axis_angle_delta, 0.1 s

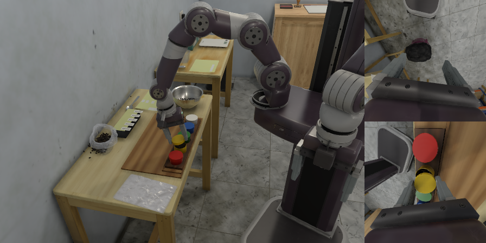R 256 -452 72, -15 19 -97, 60 -76 -24, 52. L 404 89 280, 0 0 -100, 0 100 0, 94. Base. Camera 934 162 755, -63 -55 -55, -63 77 -4

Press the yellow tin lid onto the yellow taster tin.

right position: 0.9 0.4 -0.5; rotation: 0.79 0.61 0.00 6.8; gripper: 4.2
left position: 0.0 0.0 0.0
base: 0.0 0.0 0.0
